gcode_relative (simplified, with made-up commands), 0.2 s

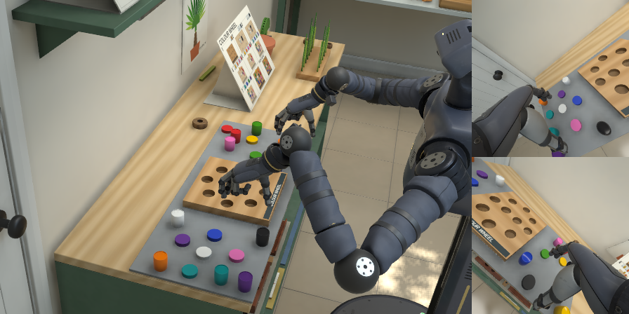R 478 -177 134, 0 0 -100, 99 17 0, 95, tips 15 -9 124, 24 99 126, 6 103 125, -10 40 67, -21 39 60. L 517 308 210, 0 0 -100, -100 1 0, 95, tips 15 9 124, 24 -99 126, 6 -103 125, -10 -41 67, -21 -39 60. Base. Camera 277 1460 1111, 19 -81 -55, -96 -27 7

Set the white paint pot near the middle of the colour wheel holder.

T1 G91 G1 X-0.3 Y0.2 Z-6.4 A0.0 B0.0 C0.0 S72.3
T1 M100 (thumb) 0.2 7.6 1.0
T1 M100 (index) -0.1 -3.2 0.3
T1 M100 (middle) 0.0 -4.7 0.0
T2 G91 G1 X22.5 Y-7.5 Z-13.2 A0.0 B0.1 C-1.4 S72.3
T2 M100 (thumb) 0.2 -7.6 1.0
T2 M100 (index) -0.1 3.2 0.3
T2 M100 (middle) 0.0 4.7 0.0
